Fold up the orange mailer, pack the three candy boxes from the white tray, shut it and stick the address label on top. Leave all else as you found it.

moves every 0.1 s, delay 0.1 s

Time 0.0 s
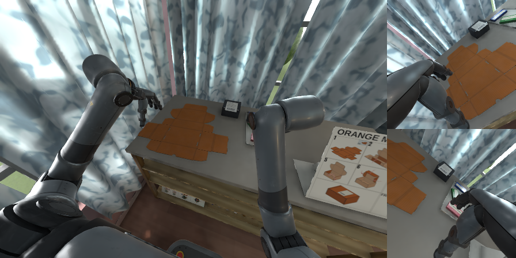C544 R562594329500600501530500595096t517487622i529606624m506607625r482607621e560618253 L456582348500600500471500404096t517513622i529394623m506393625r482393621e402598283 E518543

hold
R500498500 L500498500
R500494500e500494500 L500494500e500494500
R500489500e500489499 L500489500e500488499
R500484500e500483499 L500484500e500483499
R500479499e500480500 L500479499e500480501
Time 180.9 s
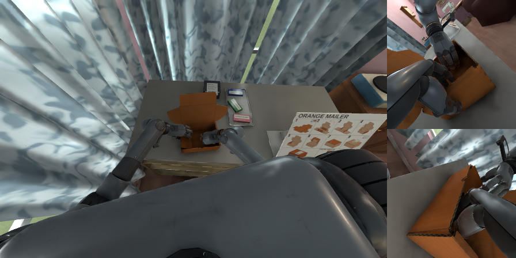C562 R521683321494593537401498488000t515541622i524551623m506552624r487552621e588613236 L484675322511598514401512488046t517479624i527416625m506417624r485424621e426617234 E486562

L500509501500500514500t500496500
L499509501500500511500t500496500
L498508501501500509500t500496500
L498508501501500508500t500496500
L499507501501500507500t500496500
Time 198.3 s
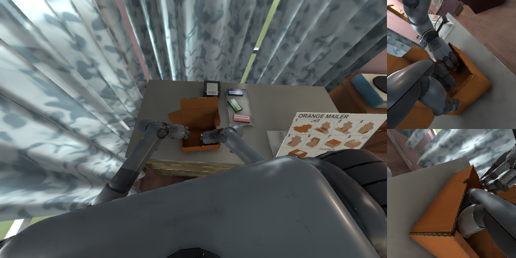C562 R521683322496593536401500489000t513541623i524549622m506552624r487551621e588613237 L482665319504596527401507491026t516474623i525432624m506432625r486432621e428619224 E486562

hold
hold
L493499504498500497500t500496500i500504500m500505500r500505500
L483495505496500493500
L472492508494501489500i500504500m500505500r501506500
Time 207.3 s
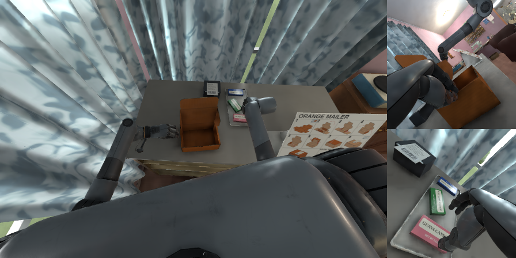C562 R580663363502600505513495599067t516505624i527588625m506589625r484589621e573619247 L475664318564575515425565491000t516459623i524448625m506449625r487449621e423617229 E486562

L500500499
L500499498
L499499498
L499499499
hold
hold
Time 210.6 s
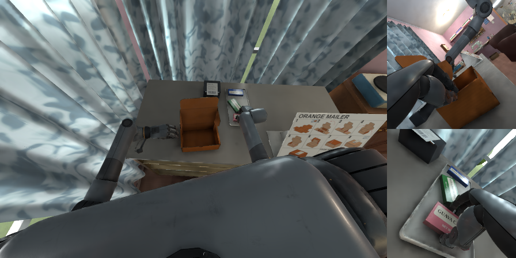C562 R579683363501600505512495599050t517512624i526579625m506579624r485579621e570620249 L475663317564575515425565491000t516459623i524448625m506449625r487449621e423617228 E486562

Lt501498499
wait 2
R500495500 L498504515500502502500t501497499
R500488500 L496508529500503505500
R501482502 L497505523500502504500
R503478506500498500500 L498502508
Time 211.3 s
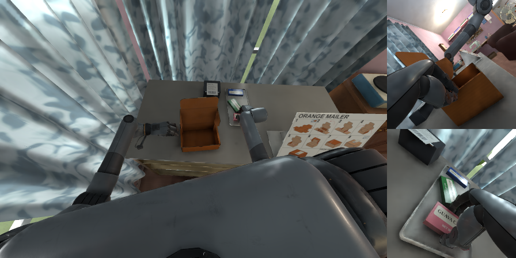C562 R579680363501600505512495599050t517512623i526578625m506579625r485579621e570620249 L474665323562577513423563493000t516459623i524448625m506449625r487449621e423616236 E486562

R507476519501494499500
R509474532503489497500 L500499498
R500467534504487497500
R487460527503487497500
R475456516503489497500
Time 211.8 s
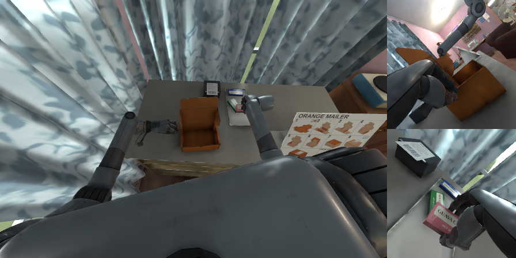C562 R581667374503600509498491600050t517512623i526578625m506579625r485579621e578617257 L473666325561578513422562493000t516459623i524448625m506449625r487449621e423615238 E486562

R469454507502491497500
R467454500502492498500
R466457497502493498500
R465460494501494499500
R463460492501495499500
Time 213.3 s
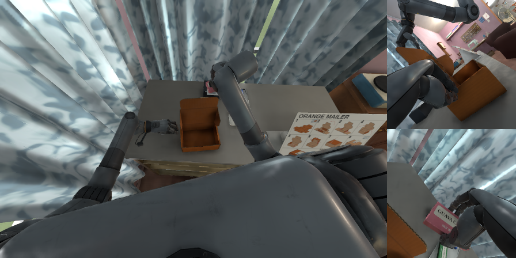C562 R523605357507598517472485595050t517512623i526578625m506579625r485579621e567617269 L473666325561578513422562493000t516459623i524448625m506449625r487449621e423615238 E486562

R464490462499505501500
R466499459498506501500
R471511457498508502500
R478522458498510503500
R485532463497510503500
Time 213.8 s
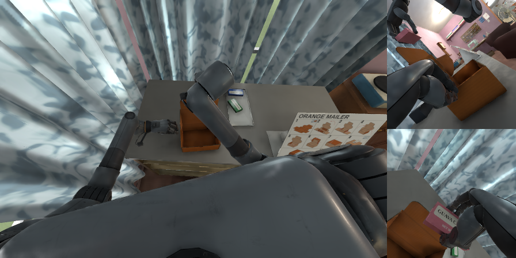C562 R506605335506599515485486598050t517512623i526578625m506579625r485579621e560620261 L474666325561578513422562493000t516459623i524448625m506449625r487449621e423615238 E486562

R492541468497510503500
R498547474497511503500e516502462
R502551479497511502500e518499465
R505552485497510502500e517497468
R506552489497509502500e515495472
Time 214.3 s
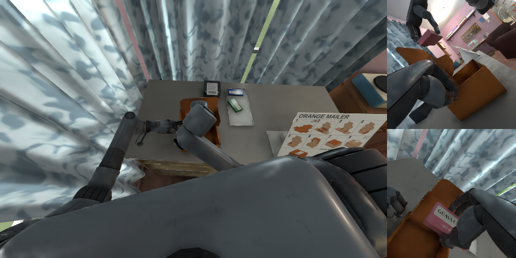C562 R503625321504599510503490599050t517512623i526578625m506579625r485579621e566621245 L473666325561578513422562493000t516459623i524448625m506449625r487449621e423615238 E486562

R508553493498508502500e513495477
R509551496498508502500e510496482
R508543498499507502500
R506530499499505501500
R503515499
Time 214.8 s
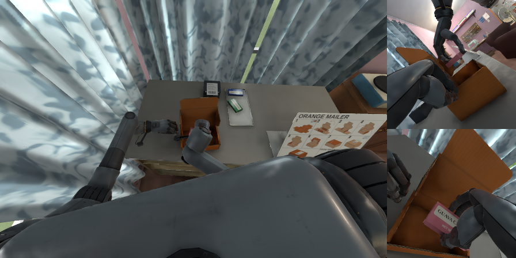C562 R507652317501600505519495598050t517512623i526578625m506579625r485579621e572619234 L473666325561578513422562493000t516459623i524448625m506449625r487449621e423615238 E486562

R501505499
R500500500
hold
hold
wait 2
R500498500
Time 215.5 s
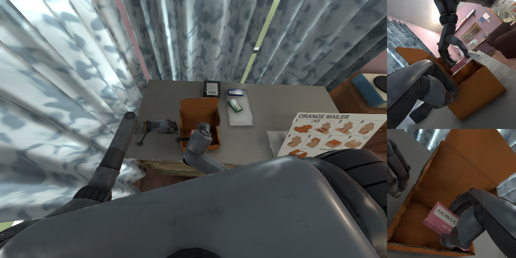C562 R508657317501600505520495598050t517512623i526578625m506579625r485579621e572619233 L473666325561578513422562493000t516459623i524448625m506449625r487449621e423615238 E486562

hold
hold
hold
R499502504
R499506509
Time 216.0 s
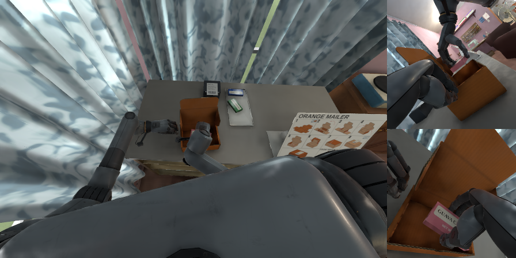C562 R508657318501600505520495598050t517512623i526578625m506579625r485579621e572619234 L473666325561578513422562493000t516459623i524448625m506449625r487449621e423615238 E486562

R499512514501501501500
R499518515
R499525511
R500531505
R500534502e501501505
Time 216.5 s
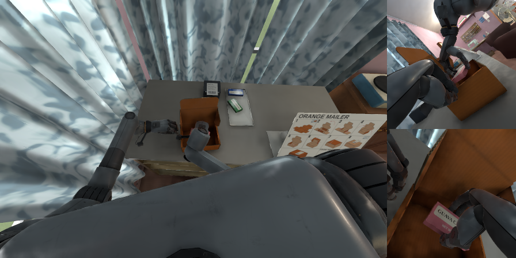C562 R507668323501600505521495598050t517512623i526578625m506579625r485579621e570620237 L473666325561578513422562493000t516459623i524448625m506449625r487449621e423615238 E486562

R500533501e501501506
R500529501e499501505
R500524501e498500504
R500515500
R500508500
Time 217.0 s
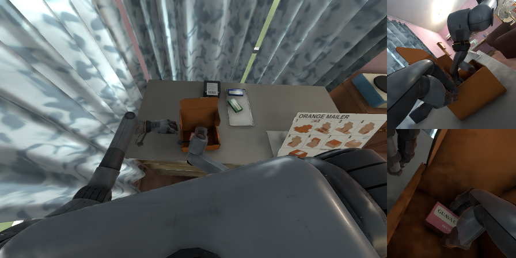C562 R507682324500600505521495598050t517512623i526578625m506579625r485579621e570620239 L473666325561578513422562493000t516459623i524448625m506449625r487449621e423615238 E486562

hold
R500501499
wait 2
R500502500t501512499i500494499m500497499r500499500
Rt500504500i500498500m500499500
Rt500499500i500501500m500501500r500501500
Ri500501500m500501500r500501500
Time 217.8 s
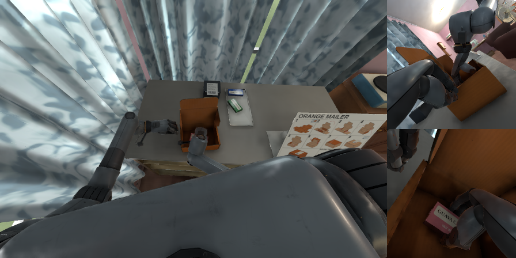C562 R507683324500600505521495598051t516512623i526579625m506579625r485579621e570620240 L473666325561578513422562493000t516459623i524448625m506449625r487449621e423615238 E486562

Rt500498500i500502500m500502500r500502500
Rt500498500i500502500m500502500r500503500
Rt500494500i501506500m500506500r499507500
Rt501491500i501508500m500508500r499508500
Rt501490500
Rt501491500
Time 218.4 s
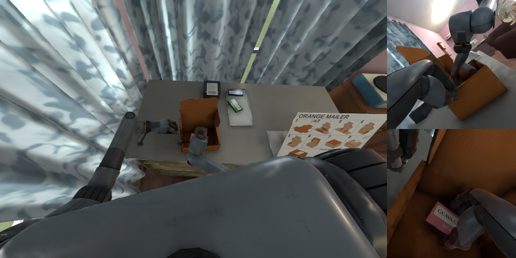C562 R507683324500600505521495598063t516507623i527587625m506587625r484587621e570620240 L473666325561578513422562493000t516459623i524448625m506449625r487449621e423615238 E486562

Rt501493500i500501500
hold
hold
hold
R500500499t500498500
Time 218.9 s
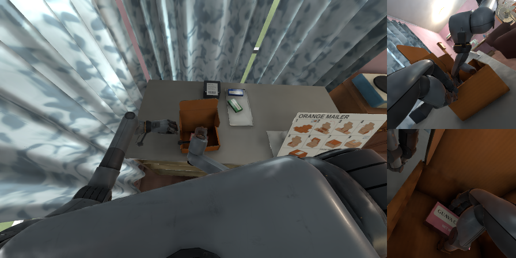C562 R507683324500600505521495598071t517501624i527589625m506589625r484589621e570620240 L473666325561578513422562493000t516459623i524448625m506449625r487449621e423615238 E486562

R501492498t500499500
R501480498t500501500
R501467499t500507500i500496500m500498500
R500458498t500502500i500499500m500499500
R501456496t500503500i500499500e503499497
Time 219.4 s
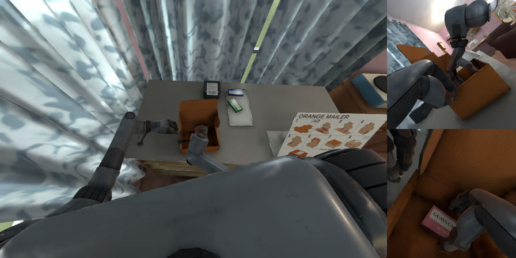C562 R507673324500600506521495598068t517503624i527587625m506588625r484589621e570620237 L473666325561578513422562493000t516459623i524448625m506449625r487449621e423615238 E486562

R504458493500499499500i500502500m500501500
R513468480501497498500
R523478466503494498500
R531487458505493498500t499500500
R535493456505493498500e551465463
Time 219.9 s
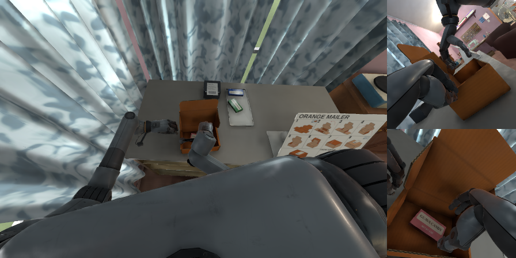C562 R515655313502600509515491598068t517504624i527588625m506589625r484589621e583613225 L474666325561578513422562493000t516459623i524448625m506449625r487449621e423615238 E486562

R539499460505493498500
R541505466505494498500
R545510475505497498500
R549513484504501499500e534454486
R551513499503505500500e525465495
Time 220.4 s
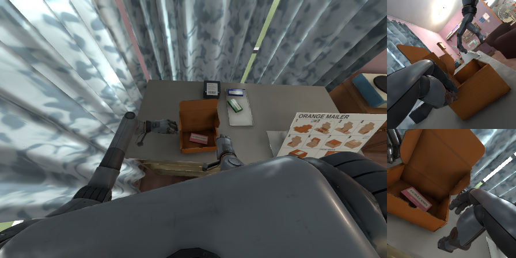C562 R537656296504598519506481598068t517504624i527588625m506589625r484589621e607589212 L473666325561578513422562493000t516459623i524448625m506449625r487449621e423615238 E486562

R551512512503508501500e516477499
R548508525501511501500e508491503
R543505533500514502500e503502509
R537502539499516502500e500511515
R533501544499516502500e497519521
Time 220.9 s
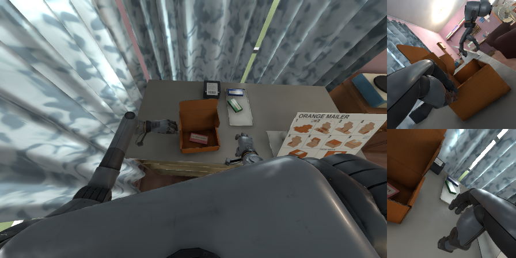C562 R562661307504598520525480595068t517504624i527588625m506589625r484589621e612584216 L473666325561578513422562493000t516459623i524448625m506449625r487449621e423615238 E486562

R528499548498516502500e495525527
R523498551498517502500e492528533
R518498553498517502500e488530539
R514498554497517502500e484530544
R510498554497517502500e481529548
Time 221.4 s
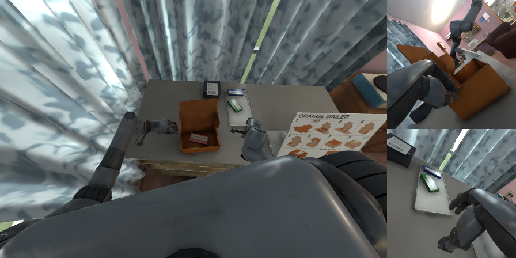C562 R575661334505599515554485583068t516504624i527588625m506589625r484589621e606599234 L473666325561578513422562493000t516459623i524448625m506449625r487449621e423615238 E486562

R507498555498516501500e478526552
R504500555498515501500e475522555
R501500555498515501500e471516557
R498501555498515501500e468510558
R495502555498514501500e465503560
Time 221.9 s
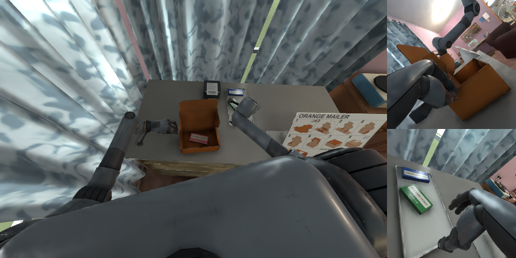C562 R578661363505600508576491564068t516504624i527588625m506589625r484589621e592609264 L473666325561578513422562493000t516459623i524448625m506449625r487449621e423615238 E486562

R493503556498514501500e462497560
R491504553498513501500e460490558
R491503543499510501500
R493502531500507500500
R497501516
